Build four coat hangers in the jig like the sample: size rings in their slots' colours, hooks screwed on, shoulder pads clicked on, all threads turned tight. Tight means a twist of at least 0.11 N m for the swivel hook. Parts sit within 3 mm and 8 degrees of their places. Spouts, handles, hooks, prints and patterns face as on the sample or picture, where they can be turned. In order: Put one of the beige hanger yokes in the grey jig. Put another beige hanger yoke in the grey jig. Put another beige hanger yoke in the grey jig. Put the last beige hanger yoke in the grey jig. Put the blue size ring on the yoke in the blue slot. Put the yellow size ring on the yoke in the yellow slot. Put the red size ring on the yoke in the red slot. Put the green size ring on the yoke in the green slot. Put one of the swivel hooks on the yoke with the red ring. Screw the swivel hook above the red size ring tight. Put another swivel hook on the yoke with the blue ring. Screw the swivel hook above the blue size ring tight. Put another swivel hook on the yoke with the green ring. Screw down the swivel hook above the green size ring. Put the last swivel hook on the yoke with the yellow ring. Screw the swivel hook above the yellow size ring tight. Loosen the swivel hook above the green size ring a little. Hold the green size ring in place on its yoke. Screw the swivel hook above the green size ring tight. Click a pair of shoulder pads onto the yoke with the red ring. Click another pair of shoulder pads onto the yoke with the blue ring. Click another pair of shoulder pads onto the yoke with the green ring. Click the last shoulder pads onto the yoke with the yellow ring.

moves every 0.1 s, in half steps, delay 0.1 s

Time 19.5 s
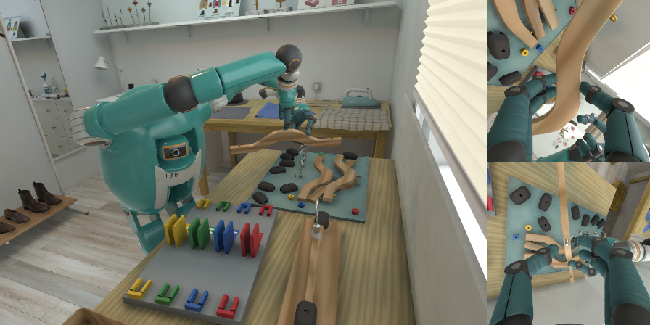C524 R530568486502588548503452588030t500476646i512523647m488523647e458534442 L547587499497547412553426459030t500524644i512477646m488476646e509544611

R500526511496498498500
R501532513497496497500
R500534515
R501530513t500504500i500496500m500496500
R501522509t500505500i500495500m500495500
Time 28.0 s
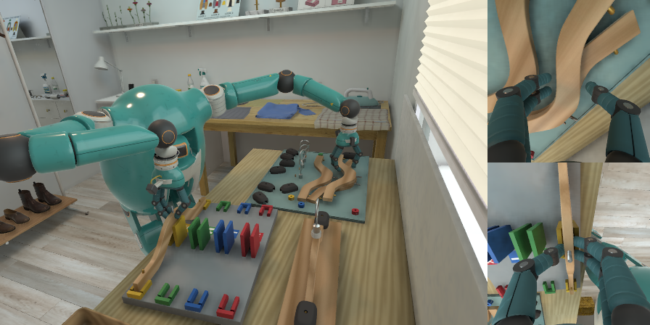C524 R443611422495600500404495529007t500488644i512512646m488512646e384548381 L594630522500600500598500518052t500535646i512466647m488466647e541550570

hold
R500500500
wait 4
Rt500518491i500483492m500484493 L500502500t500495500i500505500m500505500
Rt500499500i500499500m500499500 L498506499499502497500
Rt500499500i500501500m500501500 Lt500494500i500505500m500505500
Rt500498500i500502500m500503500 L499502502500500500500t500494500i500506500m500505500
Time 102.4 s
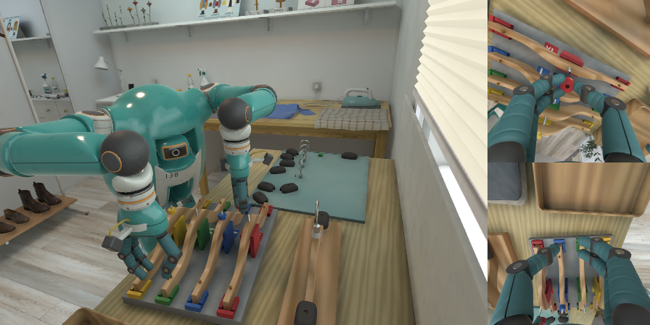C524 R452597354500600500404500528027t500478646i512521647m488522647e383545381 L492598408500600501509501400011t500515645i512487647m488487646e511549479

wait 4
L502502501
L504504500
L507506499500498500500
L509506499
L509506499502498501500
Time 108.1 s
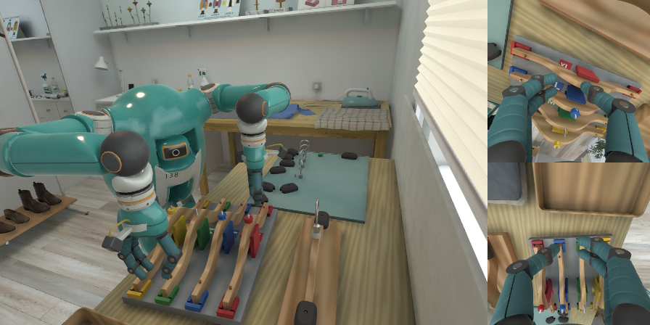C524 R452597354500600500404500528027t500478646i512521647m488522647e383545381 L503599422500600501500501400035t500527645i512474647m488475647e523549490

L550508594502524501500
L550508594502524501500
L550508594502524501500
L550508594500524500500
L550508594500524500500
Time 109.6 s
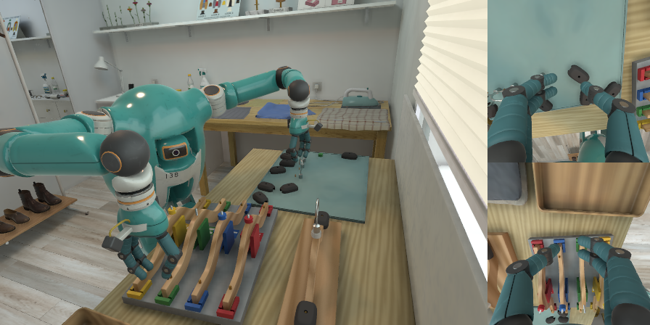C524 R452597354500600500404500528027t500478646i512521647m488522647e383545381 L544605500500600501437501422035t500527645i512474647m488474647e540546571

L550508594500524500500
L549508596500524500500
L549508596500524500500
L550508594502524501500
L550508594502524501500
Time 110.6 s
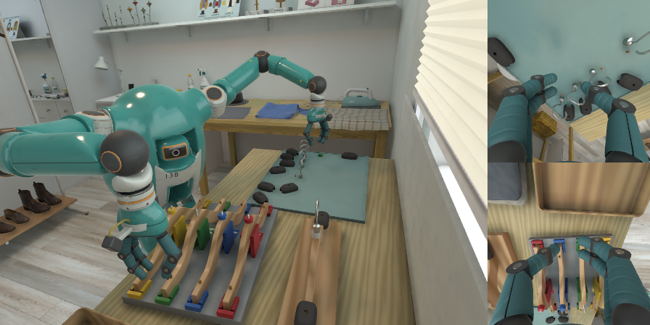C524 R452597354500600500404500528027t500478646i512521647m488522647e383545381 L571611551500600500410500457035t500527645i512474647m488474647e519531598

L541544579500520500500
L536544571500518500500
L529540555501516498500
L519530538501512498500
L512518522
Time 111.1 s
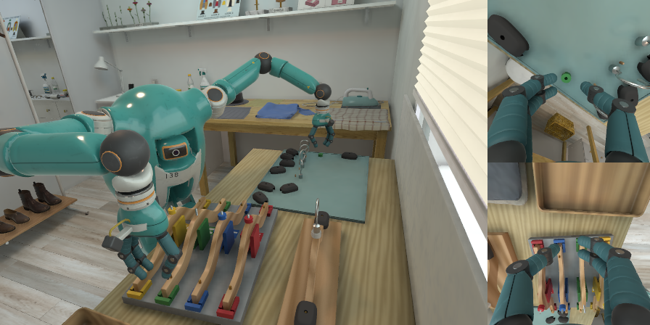C524 R452597354500600500404500528027t500478646i512521647m488522647e383545381 L581623569500600500404500473035t500527645i512474647m488474647e520532598

L506508511502502501500
hold
hold
hold
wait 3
L500500500498490499500i500501500m500501500
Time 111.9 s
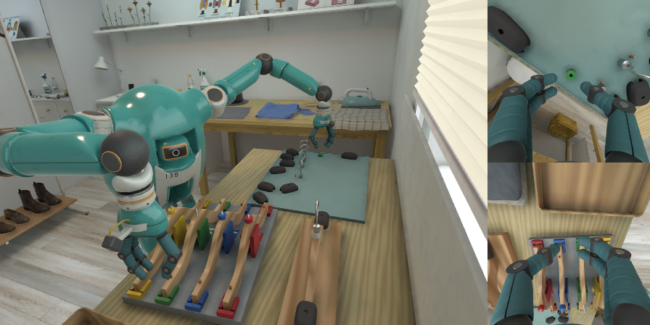C524 R452597354500600500404500528027t500478646i512521647m488522647e383545381 L582624571500600501403500474035t500527645i512474647m488474647e521533598

L498500499498478499500t500496499i500504499m500504499
L496500498500462500500t500497500i500503500m500504500
L497500497500448500500i500502500m500502500
L499500497500444500500t500493499i500506499m500506499e498504506
L496500498498444499500t500499500i500501500m500501500
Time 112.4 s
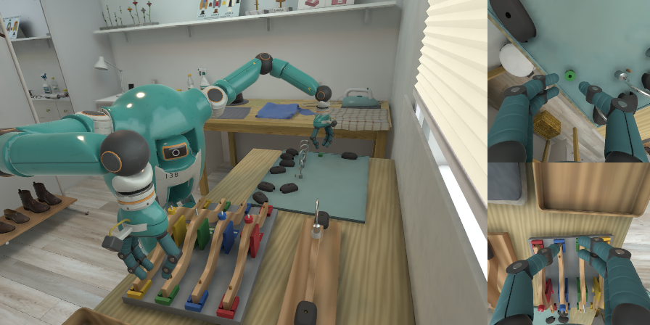C524 R452597354500600500404500528027t500478646i512521647m488522647e383545381 L581624571500600500414500449030t500524645i512477646m488478647e520533598

L497502497499444497500t500495499i500505499m500505499
L496508500500448500500t500502501i500498501m500498501
L498518499500464500500
L500532500500480500500t500503501
L500540500
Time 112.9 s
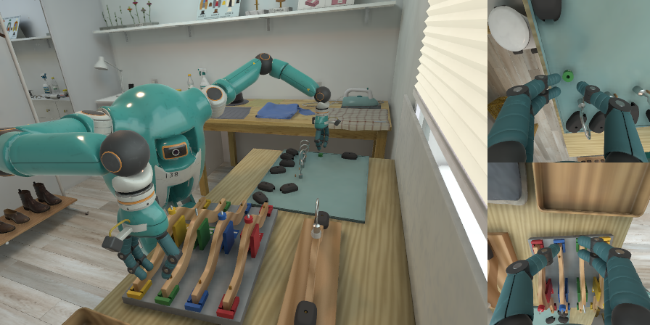C524 R452597354500600500404500528027t500478646i512521647m488522647e383544381 L581626571500600500446500416025t500521645i512479647m488480647e520533598

L500538500500498500500m500499500
L500524500
L501512498t500496500i500505500m500505500
L500506500t500495500i500506500m500506500
L500506500t500495500i500506500m500506500
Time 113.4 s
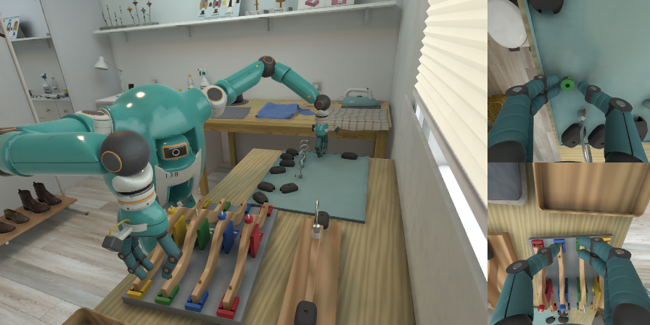C524 R452597354500600500404500528027t500478646i512521647m488522647e383544381 L581634570500600500450500414026t500522645i512479647m488479647e523536597

Lt500495500i500506500m500506500
Lt500495500i500506500m500506500
Lt500495500i500506500m500506500
L498502499t500501500i500501499m500504499
L498502499t500495498i500505498m500506498
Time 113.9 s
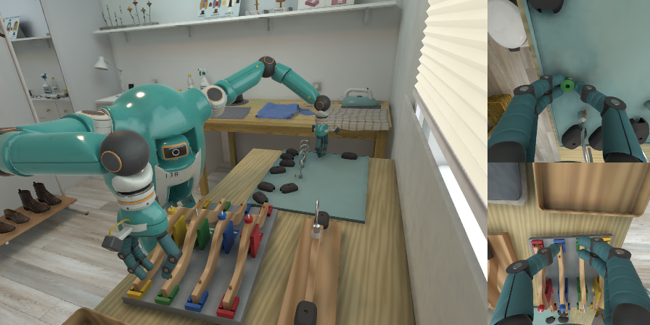C524 R452596354500600500404500528027t500478646i512521647m488522647e383544381 L581634571500600500450500414014t500516646i512486648m488485648e523536597

Lt500489495i500509496m500509496
Lt500485494i500511496m500510496
hold
Lt500487495i500511496
L500494500
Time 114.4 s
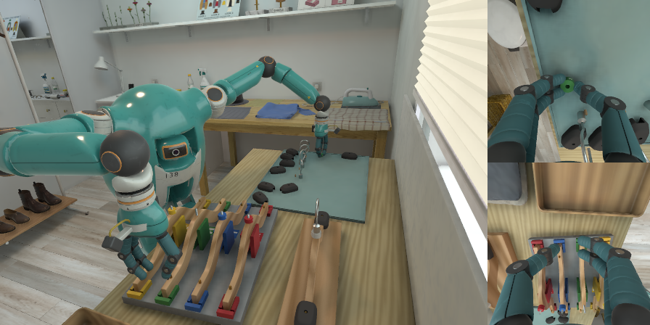C524 R452597354500600500404500528027t500478646i512521647m488522647e383544381 L581635570500600500450500414011t500515645i512487647m488487647e523536597

L500484500
L497470492
L492458484500498500500
L486442471
L478432459500496500500
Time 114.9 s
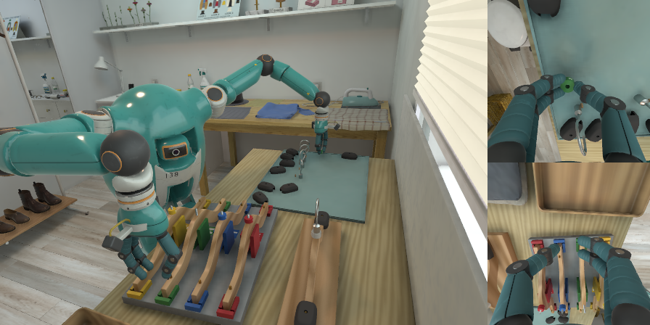C524 R452597354500600500404500528027t500478646i512521647m488522647e383544381 L580629569500600500450500413010t500515645i512487647m488487647e521534598

L469430444500494500500
L463432433500494500500
L459444427500494500500
L455458421497494501500
L450474417497494501500
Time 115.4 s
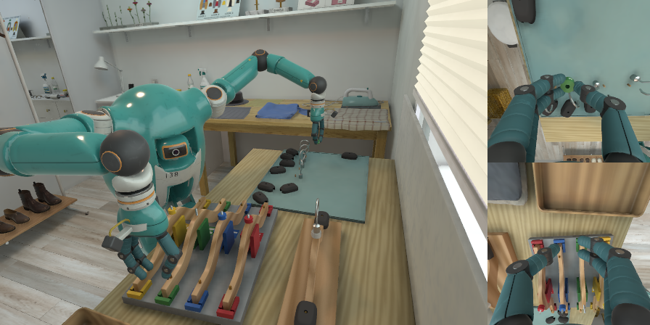C524 R452597354500600500404500528027t500478646i512521647m488522647e383544381 L571611553501600501454501411010t500515645i512487647m488487647e517529600

L447484413499492502500
L446490411500492500500
L444494410500492500500
L443494412499492502500
L442494414497492501500
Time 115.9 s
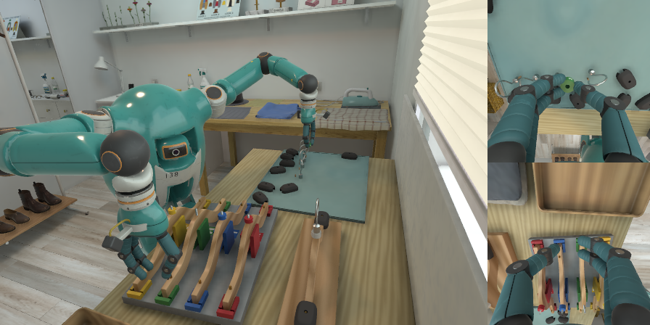C524 R452597354500600500404500528027t500478646i512521647m488522647e383544381 L556606529501600500460501408010t500515645i512487647m488487647e523533595

L441494413497492501500
L441494413499492502500e548536440
L440494415500492500500e547530428
L437494416500492500500e544530423
L436494418499492502500
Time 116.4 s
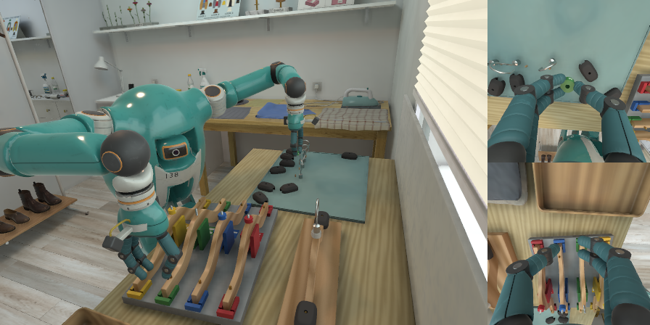C524 R452597354499600500404499528027t500478646i512521647m488522647e383545381 L540604506501600500467500406010t500515645i512487647m488487647e536543580

L436494420497492501500
L436494420497494501500
L436494420499494502500
L433494421500492500500
L432494423500492500500
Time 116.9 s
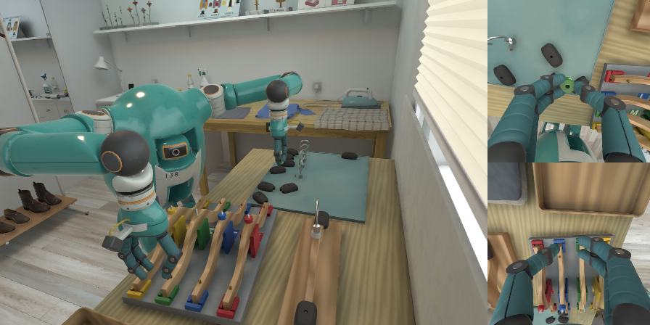C524 R452597354500600500404500528027t500478646i512521647m488522647e383544381 L522602484500600500473500404010t500515645i512487647m488487647e545551554

L430494424499492502500e496502394
L428494423499492502500
L428492423500492500500
L427494425498492499500
L428494427497492501500
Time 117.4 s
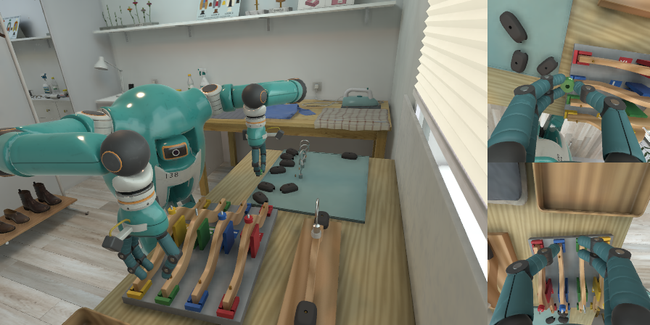C524 R452597354500600500404500528027t500478646i512521647m488522647e383545381 L503600462500600500480500402010t500515645i512487647m488487647e543552524

L426494427499494502500
L426494428500494500500
L424494428498492499500
L424492428497492501500
L423494430499492502500
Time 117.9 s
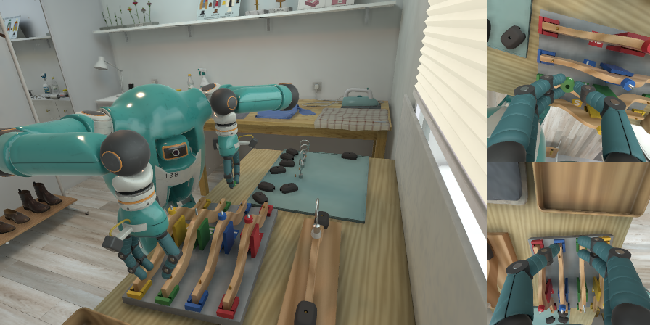C524 R452597354500600500404500528027t500478646i512521647m488522647e383545381 L482599442501600500488500401010t500515645i512487647m488487647e530551498

L424494432500494500500
L424494437498494499500
L434498445497494501500
L447500455497494501500
L465500469
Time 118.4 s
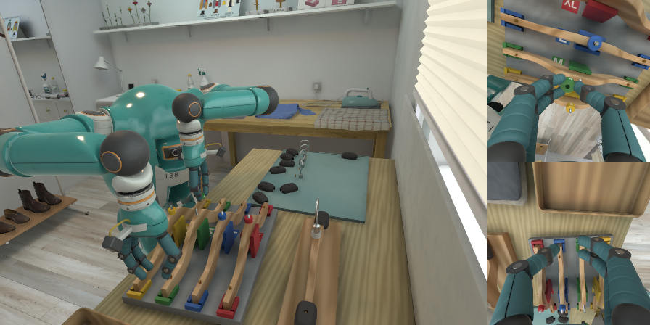C524 R452597354500600500404500528027t500478646i512521647m488522647e383545381 L462597424500600500494500400010t500515645i512487647m488487647e511549479

L479502483500498500500
L490502494
hold
hold
hold
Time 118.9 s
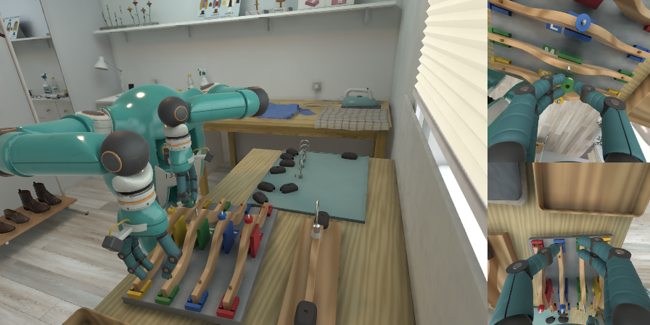C524 R452597354500600500404500528027t500478646i512521647m488522647e383545381 L456598419500600500496500400010t500515645i512487647m488487647e505549475

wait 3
L503502499
L505504498500496500500
L507504499502494501500
L509506499502494501500
L509506499502492501500
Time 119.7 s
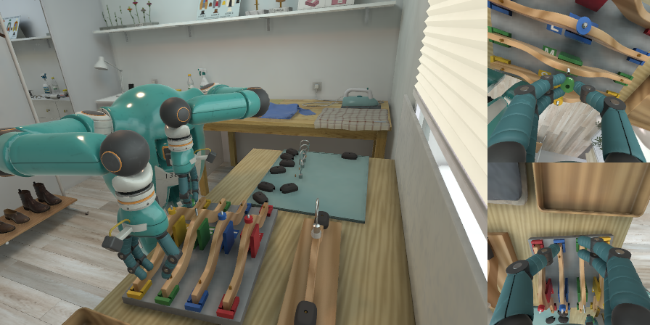C524 R452597354500600500404500528027t500478646i512521647m488522647e383545381 L457598419500600500499500400010t500515645i512487647m488487647e505549475

L510506497502492501500
L510506497502492501500
L509508499503492499500
L506508500
L503510499500498500500
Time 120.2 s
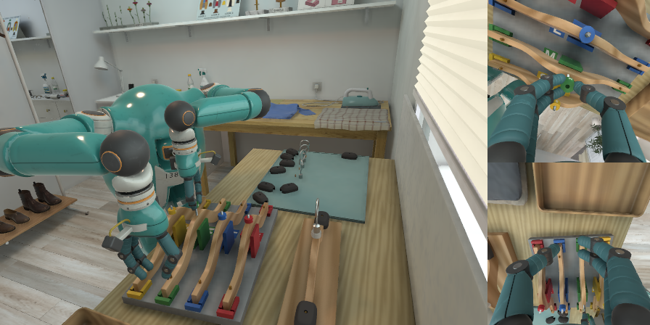C524 R452597354500600500404500528027t500478646i512521647m488522647e383545381 L460600419500600502506502400010t500515645i512487647m488487647e506550476

L503510499
L502510501
L500510500
L498512499
L498512499
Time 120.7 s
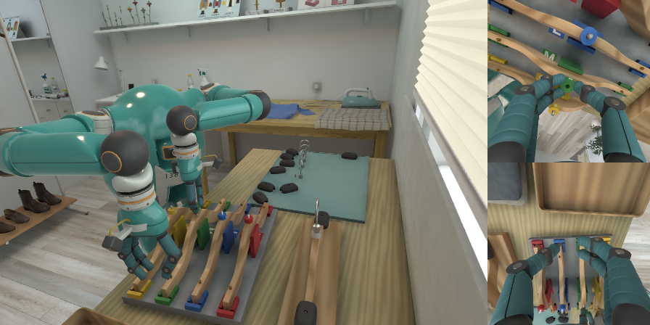C524 R452597354500600500404500528027t500478646i512521647m488522647e383545381 L460603419500600502507502400010t500515645i512487647m488487647e506552476

L500512500
L500510500
L500510500
L500510500
L500510500
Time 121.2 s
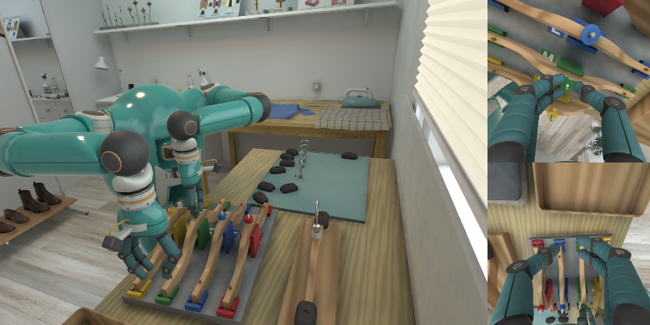C524 R452597354500600500404500528027t500478646i512521647m488522647e383545381 L460606419500600502507502400010t500515645i512487647m488487647e506553476

L500508500
hold
hold
L500500500
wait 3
Lt500489495i500509496m500507497
Lt500495498i500504498m500503499
Lt500501500i500499500m500499500
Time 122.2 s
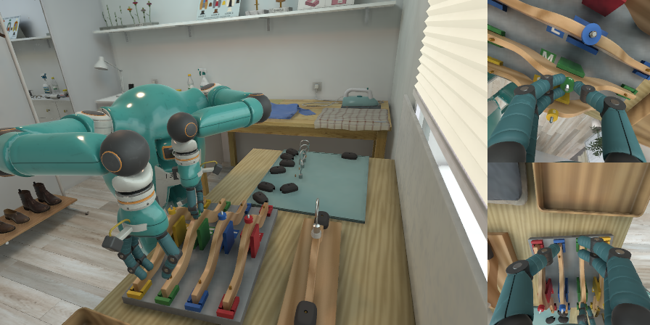C524 R452597354500600500404500528027t500478646i512521647m488522647e383545381 L460607419500600502507502400011t500515645i512487647m488487647e507554476

Lt500502500i500498500m500498500
Lt500503500i500497500m500497500
Lt500504500i500496500m500496500
Lt500508500i500491500m500491500
Lt500509500i500493500m500493500
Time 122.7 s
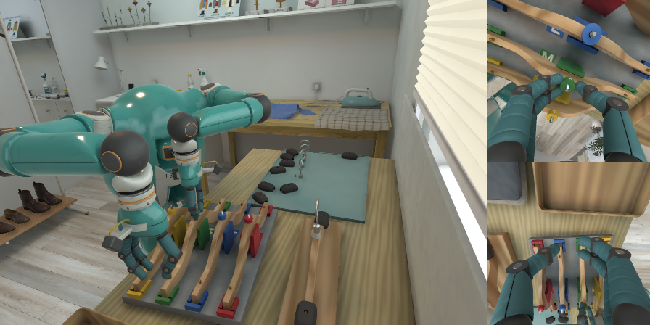C524 R452597354500600500404500528027t500478646i512521647m488522647e383545381 L460607419500600502507502400019t500519645i512483647m488483647e507554476

Lt500505500i500496500m500496500
Lt500501500
Lt500498500
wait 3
L500496500
L500490500
L502480501
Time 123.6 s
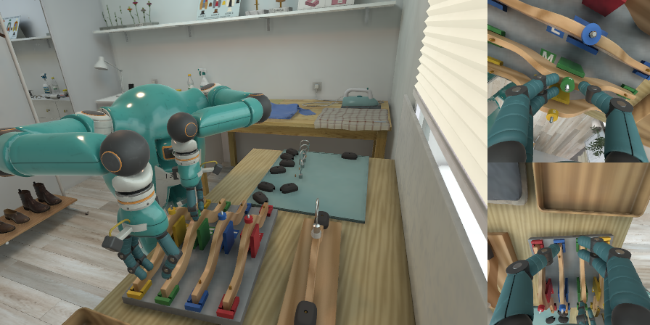C524 R452597354500600500404500528027t500478646i512521647m488522647e383545381 L460607419500600502507502400029t500523645i512478647m488477647e506554476

L505474504t500504501i500496500m500496500
L516474513500502500500t500508501i500492500m500493500
L531478524500506500500t500507500
L549488538500510500500
L564500550502510501500
